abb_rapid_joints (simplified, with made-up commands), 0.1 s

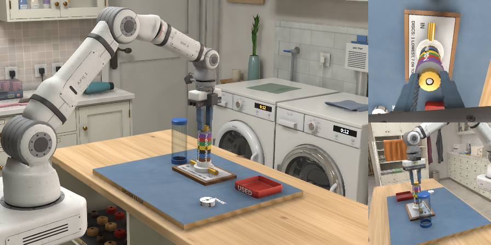R joints 0 41 75 0 65 90, 700 0 192, -1 0 -100, 100 0 -1, 28. Torso joints 575. Camera -637 -1317 683, 66 70 -25, 73 -69 1
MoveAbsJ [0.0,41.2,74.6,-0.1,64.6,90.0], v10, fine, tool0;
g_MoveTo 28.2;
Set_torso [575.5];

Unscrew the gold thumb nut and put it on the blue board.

MoveAbsJ [0.1,41.0,74.9,0.2,64.2,60.3], v20, fine, tool0;
g_MoveTo 17.7;
